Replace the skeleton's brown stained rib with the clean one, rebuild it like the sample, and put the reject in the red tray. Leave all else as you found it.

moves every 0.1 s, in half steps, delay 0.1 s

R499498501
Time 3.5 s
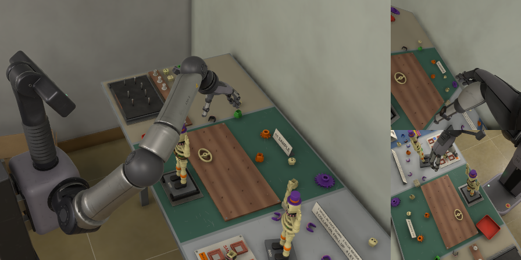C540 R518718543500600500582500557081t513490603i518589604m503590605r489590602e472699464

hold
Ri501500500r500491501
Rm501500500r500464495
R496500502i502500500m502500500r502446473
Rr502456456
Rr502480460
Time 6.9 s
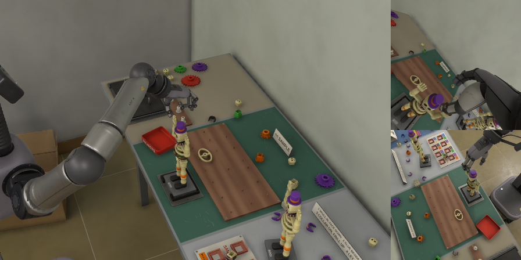C540 R491724546510599505589489544052t513507605i520571605m505572605r491534556e437701466

R500510500500504497500t500504500i500497500m500497500r500500499
Rt500496500i501500500m500499500
Ri500503500r500500501
hold
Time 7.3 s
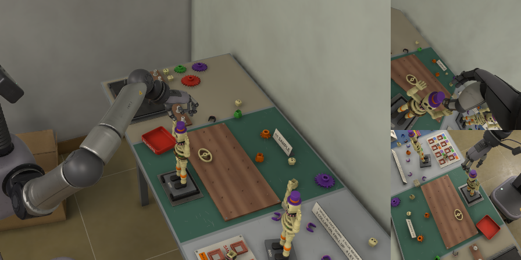C540 R491727546513599506591486540040t513515604i520567605m505568605r491534555e437701464

Rm500501500
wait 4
R496498502
hold
hold
hold
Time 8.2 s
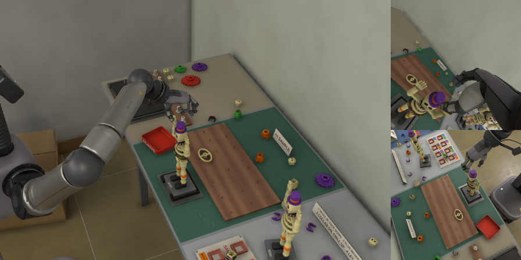C540 R491727546513599505591486540047t513509604i520569605m505569605r491534556e437701464

R495522503e508510494
R492546503
R492570503
R495578503
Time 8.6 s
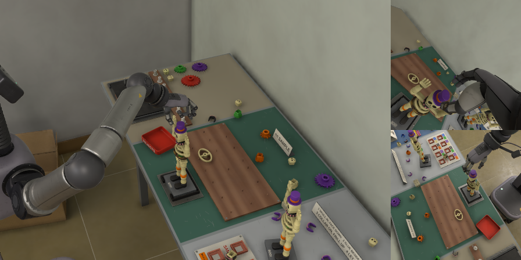C540 R490732546513599505591486540047t513509604i520569605m505569605r491534556e438702464

R496570502
R497552500501500501500
R497530500
hold
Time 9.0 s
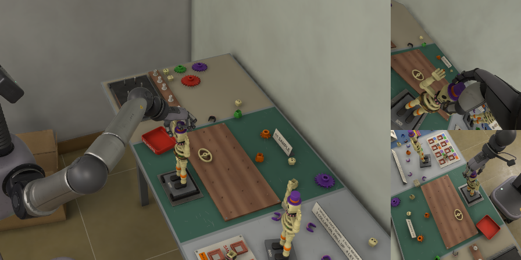C540 R490743546513599506591486540047t513509604i520569605m505569605r491534556e439705462

hold
Rt500505500i500496500m500496500
Rt500513500i500488500m500488500
Ri500488500m500488500
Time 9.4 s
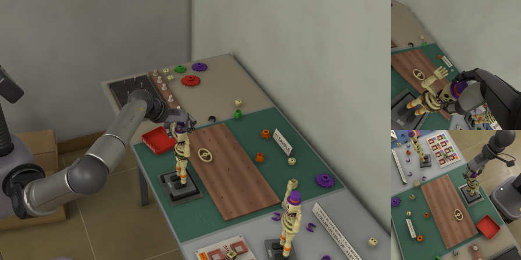C540 R490744546512599506591486540043t513512604i520567605m505567605r491534556e439705462

Rt500511500i500488500m500488500
Rt500502499i500499499m500499499
Rt501510497i499496498m500496497r500500498
Rt502519494i499492497m500493496
Rm500492497r500500497
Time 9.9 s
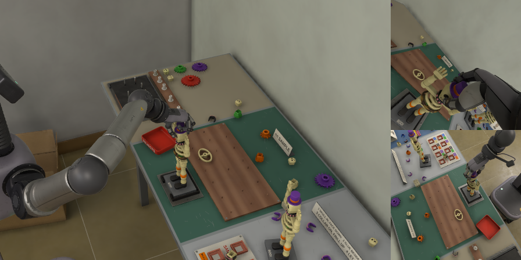C540 R490744546512599506591486540029t513519604i520560605m505560605r491534555e440705462

Rt501520495i499489498m499489497
R499494501r500500498
R499490501r500500498
R499488501t502520494r500500498
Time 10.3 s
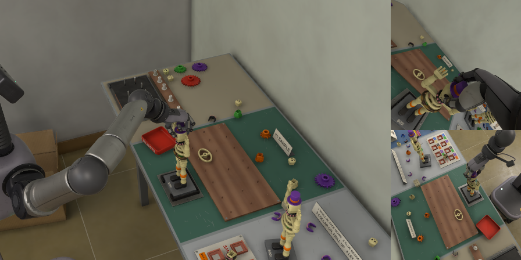C540 R490744546512599506591486540027t513520604i520559605m505559605r491534552e440705462

R497486500
R497482500r500501498
R497486500
hold
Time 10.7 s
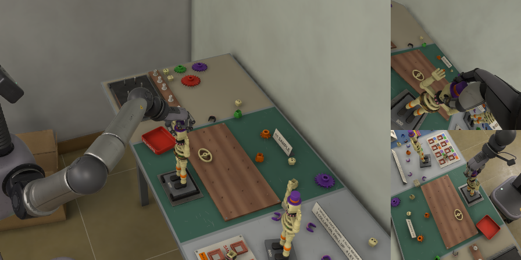C540 R490742546512599506591486540027t513520604i520559605m505559605r491534550e439705462

R499496501r500501498
hold
hold
hold
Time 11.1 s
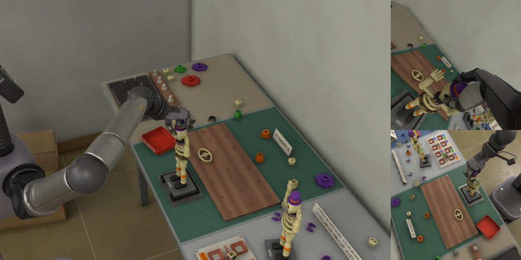C540 R490742546512599506591486540027t513520604i520559605m505559605r491535548e439704462

R499488501
R501474501
R515452498e502498507
R538440494e506500514
R574452486e518508519
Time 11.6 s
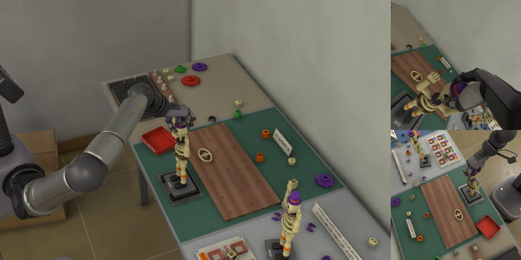C540 R491738546513599506591486540027t513520604i520559605m505559605r491536547e439704462

R604476480e528518525
R622504475
R626526473
R619548475500498500500
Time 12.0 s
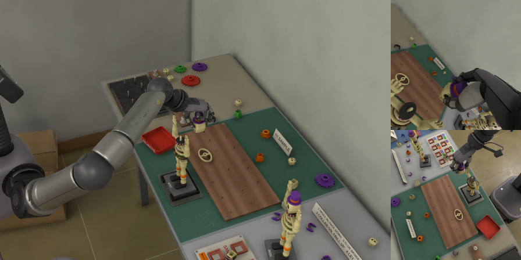C540 R507733543512599506591487540027t513520604i520559605m505559605r491536547e443706466

R608570478
R590592481
R573608485
R552620487e531550501
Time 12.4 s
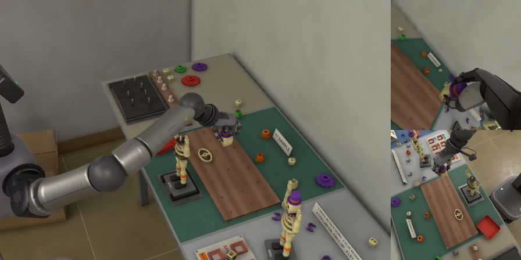C540 R526744539511599506590487541027t513520604i520559605m505559605r491536547e450713471

R534628492e527550497
R517632496500498500500e524546494
R507634498e520540499
R500628500e517536502
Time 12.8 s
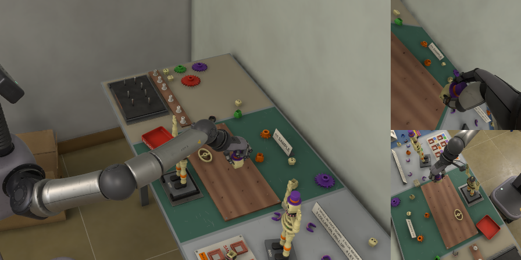C540 R534766537511599506590487541027t513520604i520559605m505559605r491536547e455722471

R497622500e516536506
R497604500e515534508
R497584500
R497554500
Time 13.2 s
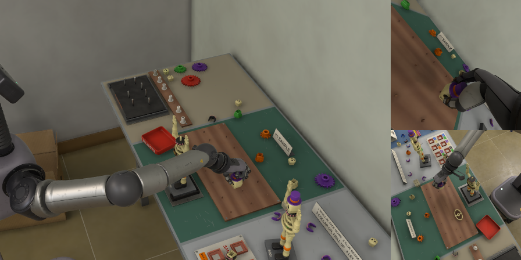C540 R534787537511599506590487542027t513520604i520559605m505559605r491536547e457728472

R496528502
R496510502
Rt501520494i499489497r500501499
hold
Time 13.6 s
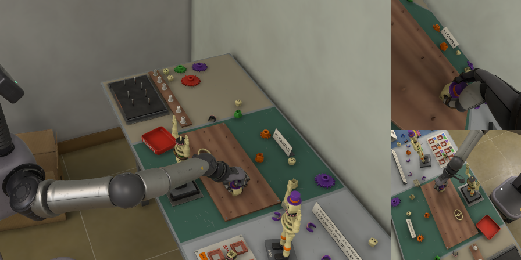C540 R534795537511599506590487542027t513520604i520559605m505559605r491536547e458730473

hold
Rt500510498i499494499m500495499
Rt501500500i499500500m500499500r500499501
Rt500498500i500502500m500501500
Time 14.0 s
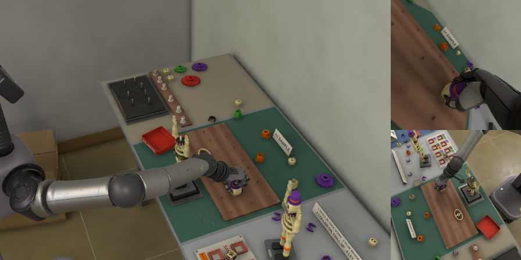C540 R534795537511599506590487542027t512520604i520559605m505559605r491536547e458730473

Rt500497500i500503500m500502500
Rt500496500i500503500m500503500
Rt500493500i500506500m500507500r500500502
Rm500506500r500499504
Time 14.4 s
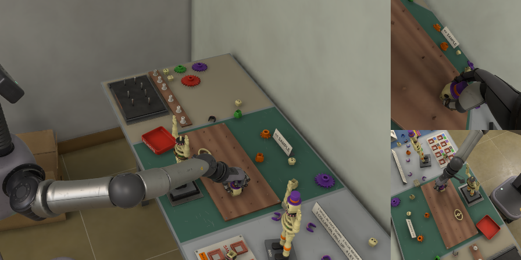C540 R534795537511599506590487542033t512517604i520563606m505562606r491535547e458730473

Rt500496500r500498505
Rr500499505
Rm501500500r500499504
R499484501
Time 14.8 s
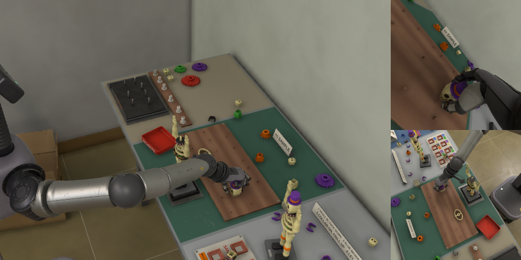C540 R534795537511599506590487542044t512511604i520567606m505568606r491534553e458730473

R499462501
R499428501t500504500i500498500m500498499
R496394502499500501500t501510499i500495500m500495499r500501499
R490372502497500503500t500504500i500498500m500497500r500501500e484464491
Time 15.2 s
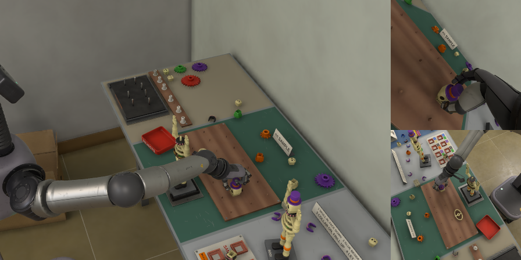C540 R534790537511599506590487541043t512511604i520567606m506567606r491533555e458728473

R483360504t500499500m500499500r500500501e484462494
R473360506497500506500e480460498
R465360509e479456503
R451364513497500506500e475452504
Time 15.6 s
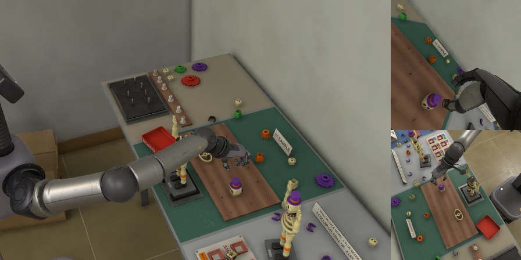C540 R532767537509599505590489541038t513515604i520565606m506565605r491534555e455722471

R437372513496502504500e470450503
R419386519496502504500e467450498
R401402521496502507500
R387422525496500507500
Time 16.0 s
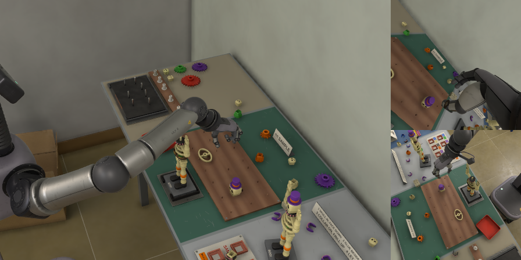C540 R522745540506600503591493541039t513514604i520565606m506565605r491534556e450713472

R374444527496500507500
R375474525
R388502523497502506500
R415532518
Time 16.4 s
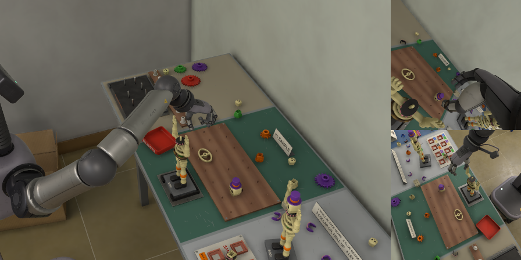C540 R502734544503600501591497541039t513514604i520565606m506565605r491534556e443705469

R447556511497500506500e499504486
R474572509e511514488
R490578505e515518492
R495566503e511516494
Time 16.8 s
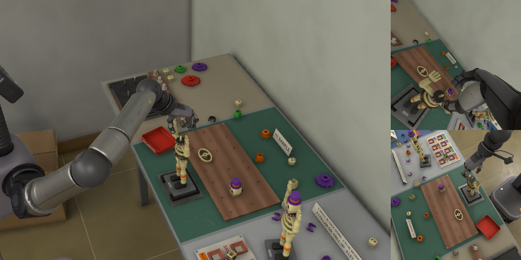C540 R491742546500600500591500540039t513514604i520565606m506565605r491534556e441705466

R496542502
R497520500
hold
R499502501
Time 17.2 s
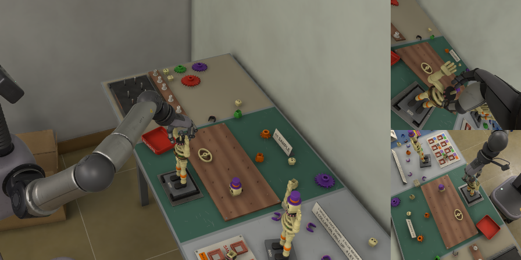C540 R490751546500600500591500541039t513514604i520565606m506565605r491534556e443707465

R499500501
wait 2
Rt500508500i500494500m500492500
Rt500510500m500490500
Rt500504500i500494500m500495500
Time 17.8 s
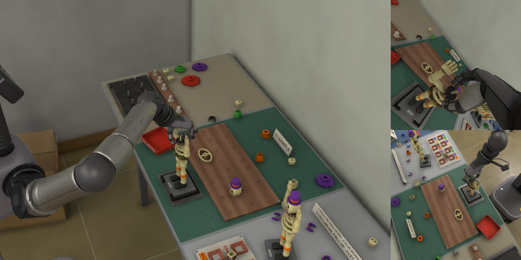C540 R490752546500600500591500541036t513515604i520564606m506563605r491534556e443707465

Rt500498500i500494500m500496500
Rt500503499i500498499m500498499
Rt501510498i500497499m500496499r500500498
Rt501516496i499495498m499495498
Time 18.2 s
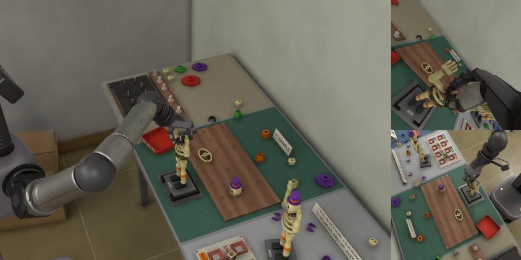C540 R490752546500600500591500541027t513518604i520557605m506557605r491534556e443707465

Rm499494498r500500497
R499492501t500512498
R499482501t500509498i500496499m500495498r500500498
R499466501r500500498
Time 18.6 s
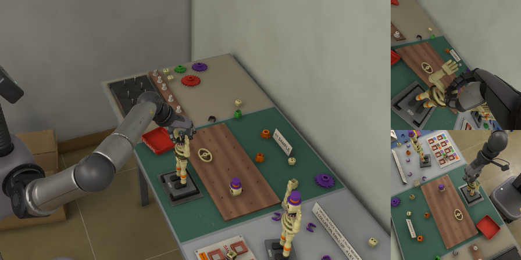C540 R490752546500600500591500541024t513521604i520556605m505557605r491534553e443707465

R499452501r500500498
R500434500i499497500r500500498
R503416500
R519414490r500501498e495488512
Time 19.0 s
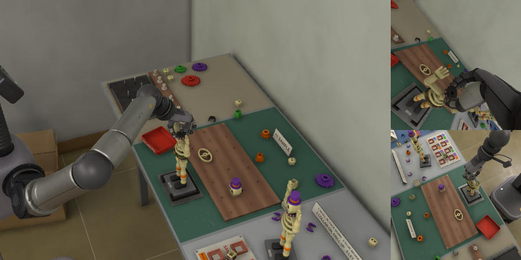C540 R490744546500600500591500541024t513520604i520556605m505557605r491534550e441705466

R544424478e503498511
R574450462e515512508
R599482449i500496499r500501498e523524504
R610514443e530532503
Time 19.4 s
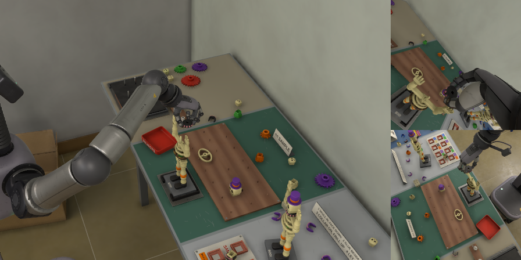C540 R497731543500600500591500541024t513521604i520557605m505557605r491535549e441704468

R611540441t500511497i500495498m500494498r500501499e534540501
R604562443t501512497m500493498
R594582449t501513497i499495499r500501500
R581598457i499495499
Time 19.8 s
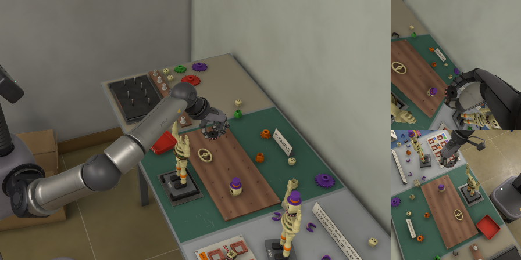C540 R516736533499600500591501541023t512521604i520556605m505557605r491536547e447710469

R566612465
R552622472t501508498i499496499m500494498
R538628478e525552484
R527632484e522550487
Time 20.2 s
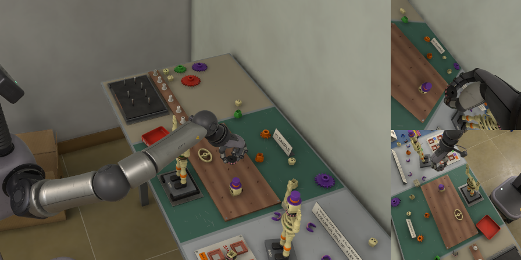C540 R529755526499600500591501541023t512521604i520556605m505558605r491536547e452718467

R519634490e519550490
R512632492e517544496
R505628497e516542501
R501614499e514536505
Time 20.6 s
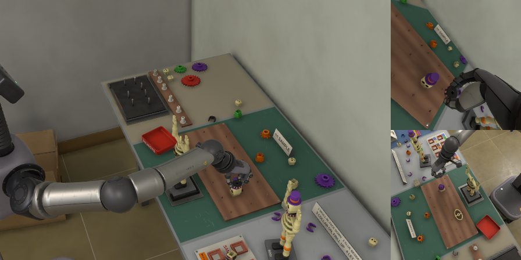C540 R534779524500600500591500541024t512520604i520556605m505557605r491536547e456727466

R499596499e513532506
R497570500e509524505
R497542500
R497518500
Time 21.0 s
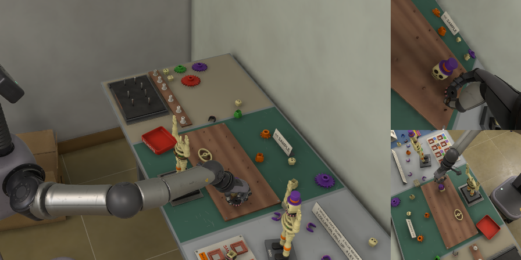C540 R534797523499600500591501541024t512520604i520556605m505557605r491536547e458732467

R497506500
hold
hold
Rt500507499i500497499m500496499
Rt500502500i500499500m500499500
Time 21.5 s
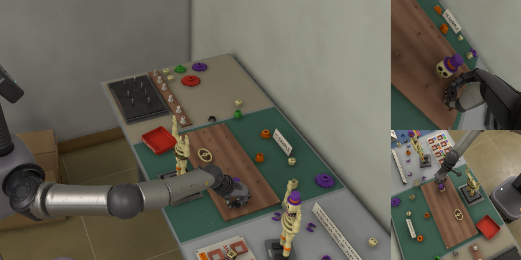C540 R534799523500600500591500541024t512520604i520556605m505557605r491536547e458733467

Rt500499500i500501500m500501500
Rt500498500i500503500m500502500
Rt500497500i500504500m500504500
Rt500497500i500504500m500504500
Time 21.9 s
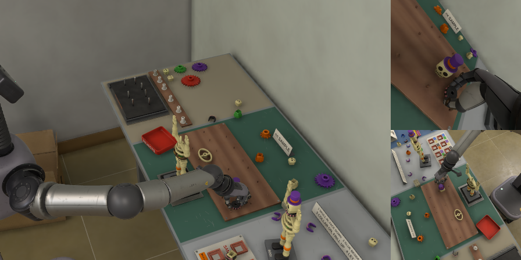C540 R534799523500600500591500541027t512519604i520557605m505558605r491536547e458733467

Rt500497500
Rt500497500i500503500m500503500
R499496501
R499476501t500498500
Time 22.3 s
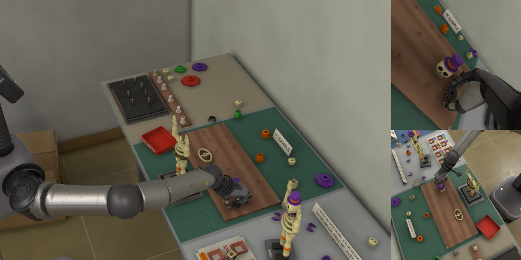C540 R534799523500600500591500541033t512516604i520561605m505562605r491536547e458733467

R499448501t501503501i500499501m500498501r500497509
R499412501t501505500i500499500m500498500r500497508
R496388502t500503500i500498500m500498500
R493374505t500504499i500498499m500498499
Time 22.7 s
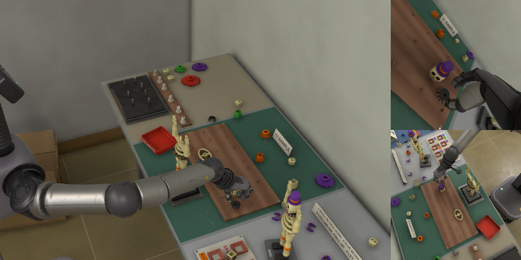C540 R534790523500600500591500540030t513518605i520561605m505561605r491533554e457731467

R488368508t500508498i500496499m500496499r500501499e484464497
R481368510t500501500i500500501m500499500r500500501
R475370513t500505499i500498500m500498500r500500499
R466372517t500496501i500501501m500501501r500500501
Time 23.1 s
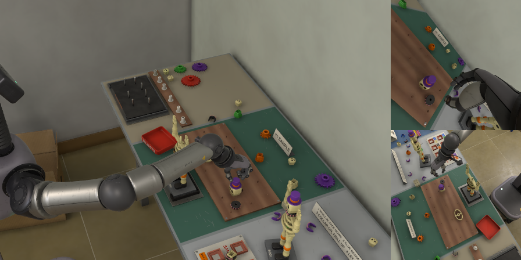C540 R533768524500600500591500541024t513523604i520559605m505559605r491534555e454724466

R456376522t500497501
R445382529
R435392533e474456509
R421404540e472460504
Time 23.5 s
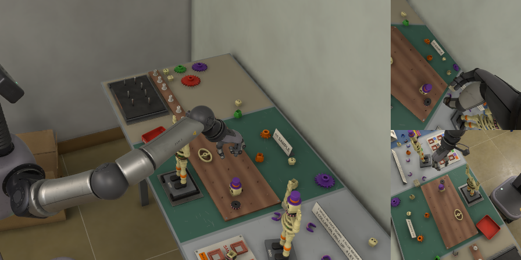C540 R525747528500600500591500541027t513520604i520559606m505559605r491534555e450716468

R409418548e470460500
R397438552e469460499
R391454556e469462499
R390476557e469468499
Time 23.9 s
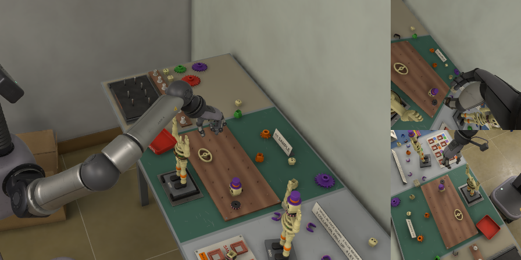C540 R509733537500600500591500541027t512520605i520559606m505559605r491534555e445708468

R395496554e473472500
R417522541e484484497
R445546529500500500500e494496492
R470564516e504508490
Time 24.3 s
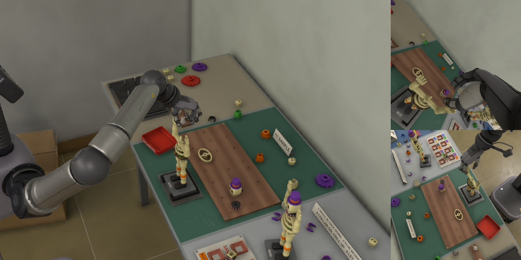C540 R493733545500600500591500540027t512520605i520559606m505559605r491534555e440703468

R486572509e509514490
R495570503
R496566502
R497558500
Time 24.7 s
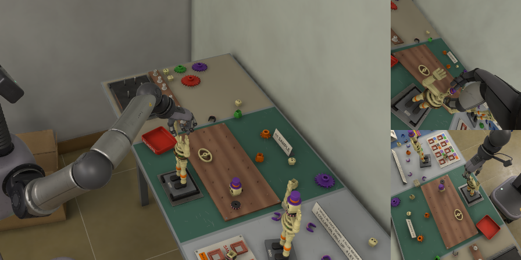C540 R491746546500600500591500540027t512520605i520559606m505559605r491534555e441705466

R499550501
R499536501
R499520501
R497510500
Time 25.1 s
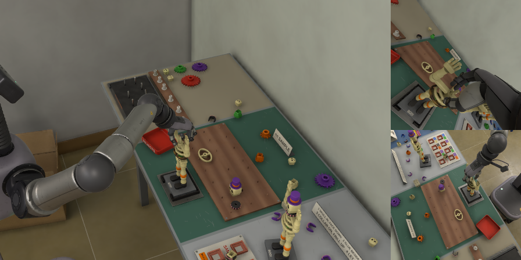C540 R491754546500600500591500541027t512520605i520559606m505559605r491534555e443707465

hold
hold
hold
R499498501t500505500i500495500m500496500
Ri500494500m500495500
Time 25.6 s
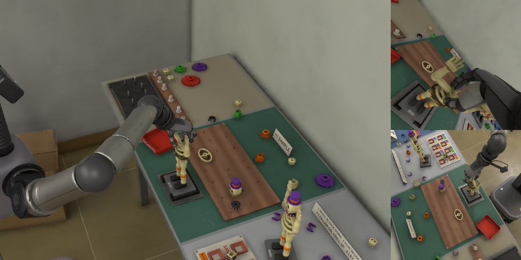C540 R490755546500600500591500541027t512520605i520559606m505559605r491534555e443707465

Rt500505500i500494500m500495500
Rt500505500i500493500m500495500
Rt500505500i500494500m500495500
Rt500499500m500495500
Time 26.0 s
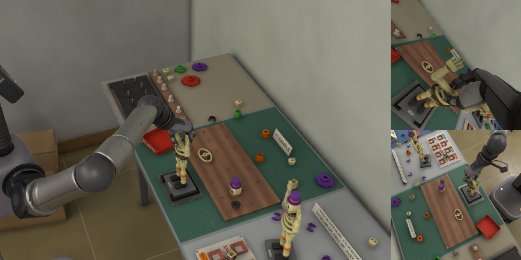C540 R490755546500600500591500541015t513525605i520551606m505553605r491534555e443707465

Rt500504499i500497499m500499499
Rt501510497i499495498m500498498r500500499
Rt502516495i499494497m500496497r500500497
Rt502515495m500495498
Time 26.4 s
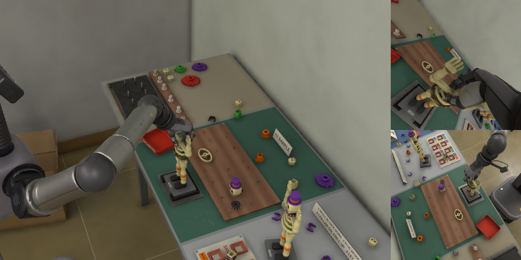C540 R490755546500600500591500541011t512526605i520549605m505551605r491534555e443707465

R499496501t501510497i499496498m500497499
R499482501i499496499r500500498
R499464501r500500498
R499442501r500500498e495492503
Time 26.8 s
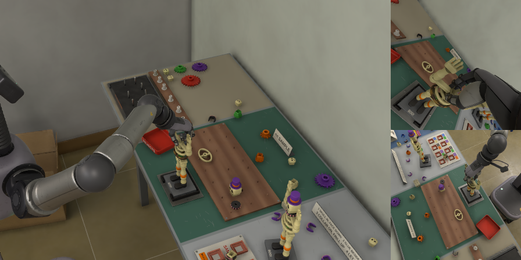C540 R490754546500600500591500541011t513527604i520549605m506551605r491534552e443707465

R503430497t501511497i499495498m499495498r500500498
R514430478r500501498
R530442452t501512496i499494498r500501498
R547474424t502512496r500501498
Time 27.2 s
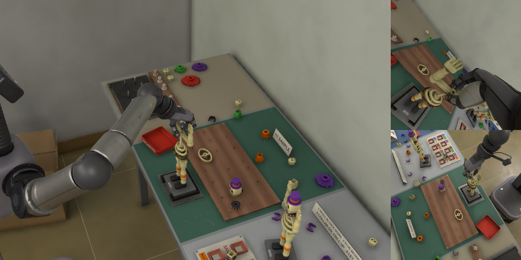C540 R492743544500600500591500541010t512527604i520549605m505551605r491534549e441705465

R557506406e507540442
R560544403t502512496m500494498r500501499e512554436
R556570410e512562438
R547594427i498493497m500494497r500501499e511562446
